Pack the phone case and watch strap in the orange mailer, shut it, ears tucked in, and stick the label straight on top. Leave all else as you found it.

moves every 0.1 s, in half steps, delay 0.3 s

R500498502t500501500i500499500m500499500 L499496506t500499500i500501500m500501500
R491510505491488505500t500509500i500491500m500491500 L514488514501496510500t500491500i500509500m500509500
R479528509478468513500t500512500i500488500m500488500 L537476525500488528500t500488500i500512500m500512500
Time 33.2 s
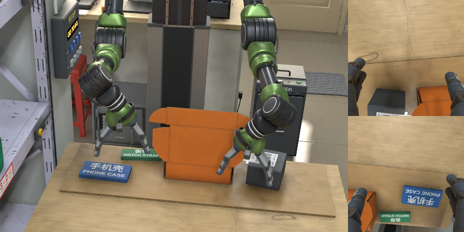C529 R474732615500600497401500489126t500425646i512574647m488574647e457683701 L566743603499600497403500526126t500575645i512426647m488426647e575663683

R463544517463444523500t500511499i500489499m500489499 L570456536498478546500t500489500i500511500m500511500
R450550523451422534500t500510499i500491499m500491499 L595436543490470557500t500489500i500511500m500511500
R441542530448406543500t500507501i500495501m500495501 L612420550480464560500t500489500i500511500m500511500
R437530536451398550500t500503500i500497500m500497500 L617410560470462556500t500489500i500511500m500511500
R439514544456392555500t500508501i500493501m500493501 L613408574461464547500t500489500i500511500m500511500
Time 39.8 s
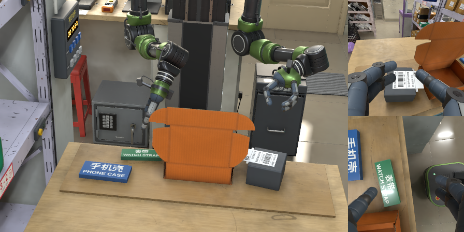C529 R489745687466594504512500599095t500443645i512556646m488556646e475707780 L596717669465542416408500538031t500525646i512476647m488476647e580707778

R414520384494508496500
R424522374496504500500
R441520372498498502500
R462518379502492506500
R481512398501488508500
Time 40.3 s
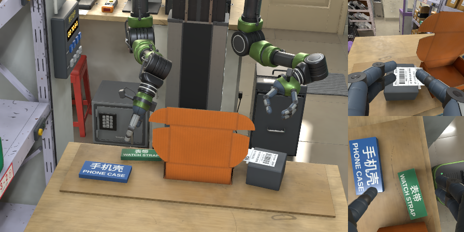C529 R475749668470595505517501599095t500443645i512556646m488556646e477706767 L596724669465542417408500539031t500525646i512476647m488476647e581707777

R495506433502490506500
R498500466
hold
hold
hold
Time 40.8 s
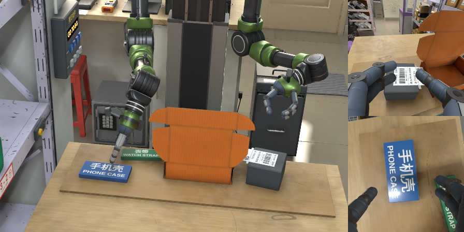C529 R467753646466594505513500599095t500443645i512556646m488556646e478700747 L596725668465542417408500539031t500525646i512476647m488476647e581707777

hold
R494530502t500501500i500499500m500499500
R490558503
R486576505
R486574505
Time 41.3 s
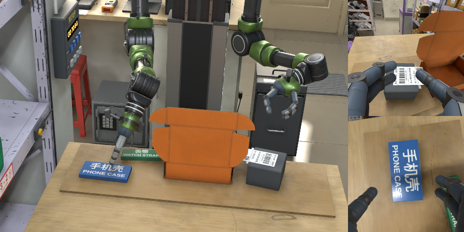C529 R467753644466594504512500599095t500443645i512556646m488556646e478700745 L596725669465542417408500539031t500525646i512476647m488476647e580707777

R488570505
R488562505
R492542503
R496522504
hold
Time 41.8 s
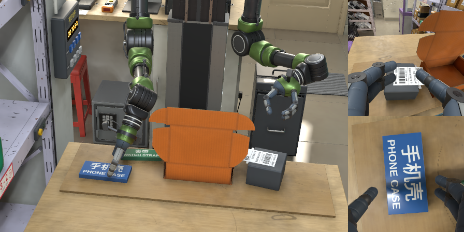C529 R465766644466594504512500599094t500444645i512555646m488555646e478700745 L596725669465542417408500539031t500525646i512476647m488476647e581707777

Rt500505500i500495500m500495500
Rt500513500i500487500m500487500
Rt500513500i500487500m500487500
Rt500511500i500489500m500487500
Rt500503500i500497500m500498500
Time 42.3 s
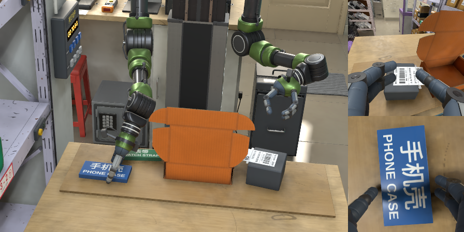C529 R464771644466594504512500599092t500445645i512554646m488555646e478699744 L596725669465542417408500539031t500525646i512476647m488476647e581707777

Rt500508500i500493500m500495501
Rt500513499i500489500m500491501
hold
Rt500514499i500486500m500487500
Ri500486499
hold
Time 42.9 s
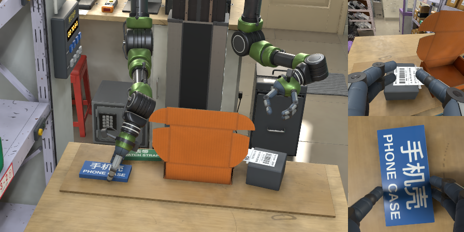C529 R464771645466594504512500599075t500455645i512546646m488547646e478699744 L596725669465542417408500539031t500525646i512476647m488476647e581707777

Rt500514499
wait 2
R500490500
R502476500
R506452500
R508430505500502500500
R497414520502510500500i500490500
R483408541504520500500i500495500m500486499
R477418575508534499500
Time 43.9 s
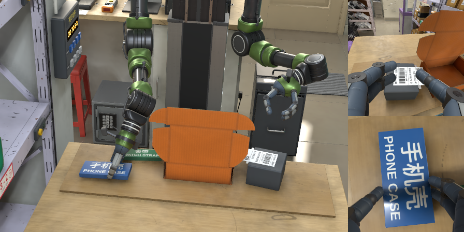C529 R464768644466594504512500599072t500455645i512544646m488547647e478700744 L596725669465542417408500539031t500525646i512476647m488476647e581707777

R489430603512542497500
R531444606512540499500
R580456594512530501500
R622468567510514503500
R645476544508502503500
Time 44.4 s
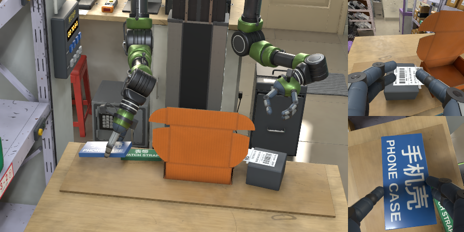C529 R463752654468594512527497596071t500456645i512541646m488547647e477702750 L596725669465542417408500539031t500525646i512476647m488476647e580707777

R657484527506492502500
R661488515504486502500
R662492509500482502500
R662496505498478502500
R660498499496476502500
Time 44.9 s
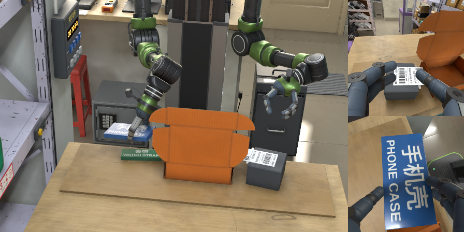C529 R484745667469593521537492593071t500456645i512541646m488547647e483703754 L596725669465542417408500539031t500525646i512476647m488476647e581707777

R661502495494474500500
R657508485492474499500
R648514472490476497500
R623520458490480495500
R592520452490484493500
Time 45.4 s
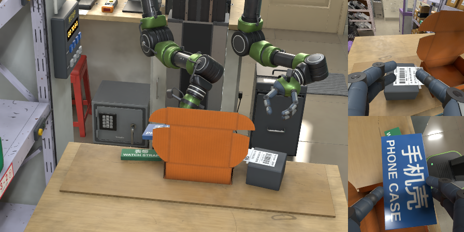C529 R517745667464592515522493597071t500456645i512541646m488547647e495699749 L596725669465542417408500539031t500525646i512476647m488476647e581707777

R555516462492490493500
hold
hold
hold
hold
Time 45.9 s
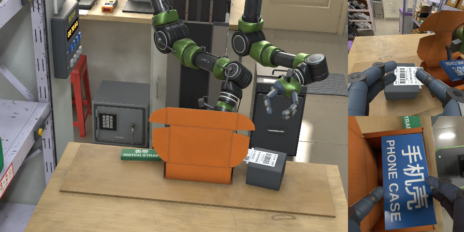C529 R541748659464593504509499600071t500456645i512541646m488547647e507692742 L597725669465542417408500539031t500525646i512476647m488476647e581707777

hold
R492518495499500508500
R487538489501500516500
R487560491
R490572495
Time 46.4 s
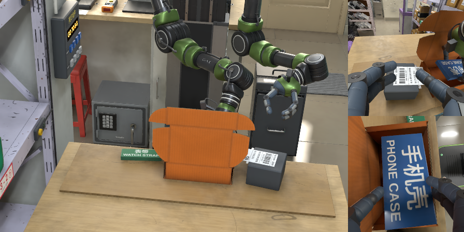C529 R542749658466594503508500600071t500456645i512541646m488547647e508691741 L596725669465542417408500539031t500525646i512476647m488476647e580707777

R494576500
R498572502
R498560502
R498550504t500510499i500496500m500490499
R498532504t500503500i500499500m500496500
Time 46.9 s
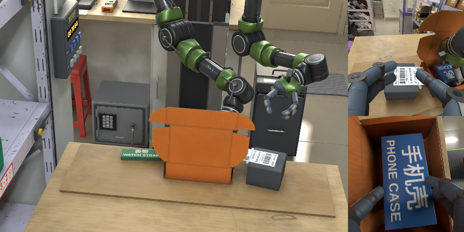C529 R540760657459591504508500600071t500456645i512541646m488547647e511687737 L597725669465542417408500539031t500525646i512476647m488476647e581707777

Rt500499500i500501500m500501500
Rt500498500i500502500m500502500
Rt500497500i500504500m500503500
Rt500496500i500505500m500504500
Rt500492500i500512501m500508500
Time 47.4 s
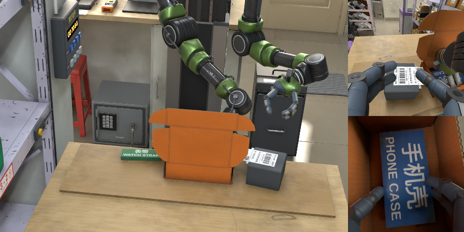C529 R540769656459591504508500600072t500455645i512541646m488548647e514683733 L597725669465542417408500539031t500525646i512476647m488476647e580707777

Rt500492500i500514501m500509499
Rt500492500i500515501m500509499
Rm500509498
Rt500498500i500502500m500502499
R498502506500500502500t500504500i500498500m500499500
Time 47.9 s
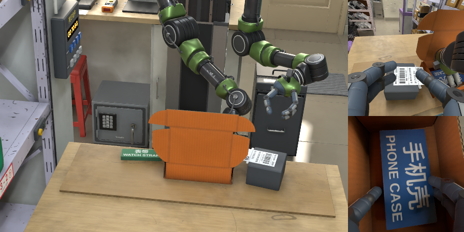C529 R540769656459591504508500600083t500449646i512548647m488551648e514683733 L596725669465542417408500539031t500525646i512476647m488476647e581707777

Rt500510500i500493500m500495500
Rt500515500i500490500m500491500
Rt500513499i500490499m500491499
Rt500508499i500492499m500491500
Rt500500499i500497500m500497500
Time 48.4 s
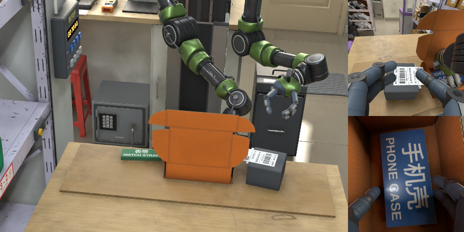C529 R540770656459591503508500600084t500450646i512551647m488551647e515683733 L597725669465542417408500539031t500525646i512476647m488476647e580707777

R498482502t500497500i500499500m500499500
R498450502
R498418502
R498394504
R494394522500496504500t500507500i500495500m500496500
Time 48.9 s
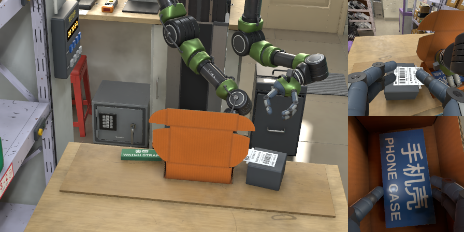C529 R540770657458591504508499600076t500454645i512547647m488548647e515683733 L597725669465542417408500539031t500525646i512476647m488476647e581707777

R488410553501492514500t500517498i500488499m500488499
R472440588502488522500t500527495i500479498m500479498
R450470617504484530500t500526494i500478497m500477497
R417486621502486528500t500489502i500506501m500504501
R391490603499490520500
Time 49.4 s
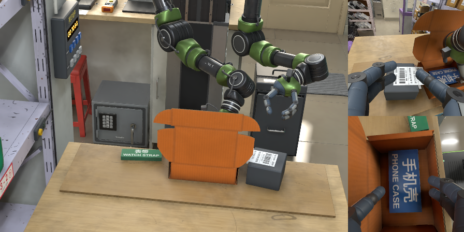C529 R540752659457590503507500600066t500460645i512542647m488544647e509690740 L596725669465542417408500539031t500525646i512476647m488476647e580707777

R407490566t500481503
R442494532500498504500
hold
hold
hold
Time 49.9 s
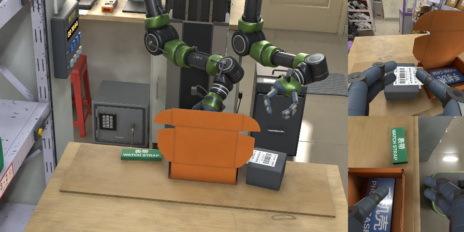C529 R525747679444583498498501600061t500460646i512539647m488539647e496702759 L596725669465542417408500539031t500525646i512476647m488476647e581707777

hold
R498498504
hold
hold
R482494497500500494500
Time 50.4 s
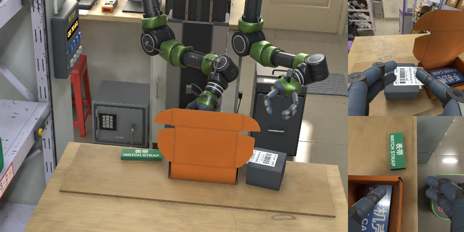C529 R522747680443582499498500600065t500458645i512541647m488540647e494703761 L597725669465542417408499539031t500525646i512476647m488476647e581707777

R457486489501498486500
R421490487500496470500
R385498488499496452500
R365512487500498446500
R357526482500500446500
